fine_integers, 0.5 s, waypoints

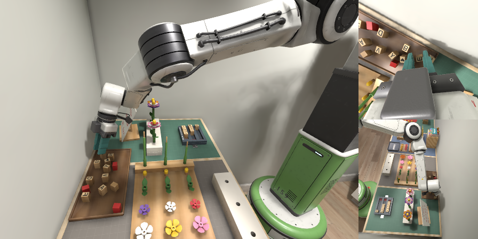R 872 -270 59, 32 16 -93, 44 -90 0, 26. Base. Camera 798 305 508, -35 -79 -49, -93 36 8
87210,-27001,5932,-29339,-6712,-5405,2601,0,0,0

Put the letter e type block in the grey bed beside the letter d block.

87207,-26961,3760,-29336,-6723,-5405,2601,-2,1,0
